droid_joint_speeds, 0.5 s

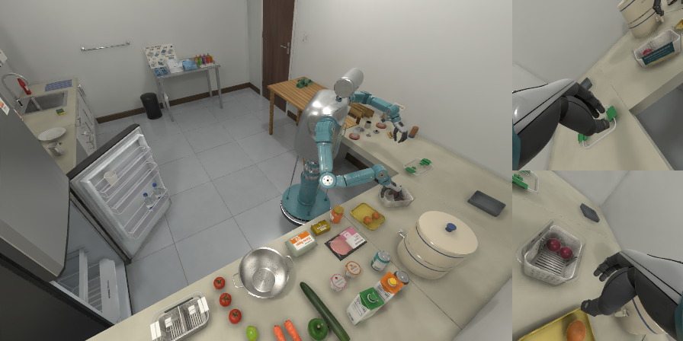R joints 29 43 -21 110 37 -71 17, 530 -287 886, 7 -1 -100, 97 22 7, 55, tips 14 12 124, 22 82 126, 4 82 125. L joints 58 64 -54 116 61 -53 19, 516 248 958, 13 -7 -99, -86 49 -14, 14, tips 15 -32 125, 21 -61 126, 4 -61 125. Torso joints 299. Base. Camera 262 -1455 1950, -35 64 -68, 88 47 -1

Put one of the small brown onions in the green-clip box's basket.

[-0.34, 0.19, 0.13, -0.16, 0.10, 0.31, -0.13, 0.43, 0.000, 0.000, 0.000, 0.000, 0.000, 0.000, 0.000, 0.000, 0.000, 0.00, 0.00, 0.00, 0.00, 0.00, 0.00, 0.00, 0.85, 0.000, 0.000, 0.000, 0.000, 0.000, 0.000, 0.000, 0.000, 0.000, 0.000, 0.000, 0.000, 0.000]
